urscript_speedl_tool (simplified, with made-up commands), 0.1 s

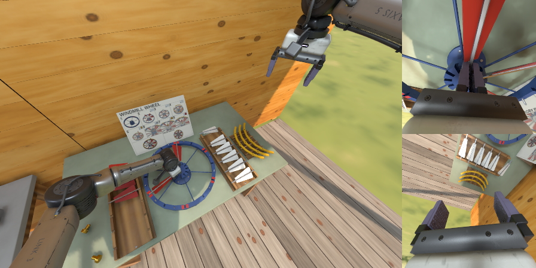R 260 215 396, 0 100 0, -86 1 50, 94. L -150 739 308, 0 100 0, -68 0 73, 6. Base. Head -3 52. Camera 820, 0 78 62, 100 0 0

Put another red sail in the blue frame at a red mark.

right: speedl(in_tool([0.000, 0.000, 0.000, 0.00, 0.00, 0.00]), a=5)
right: rq_move(0)
left: speedl(in_tool([0.000, 0.000, 0.000, 0.00, 0.00, 0.00]), a=5)
left: rq_move(206)
set_base([0.000, 0.000, 0.00])
set_head([0.00, 0.00])
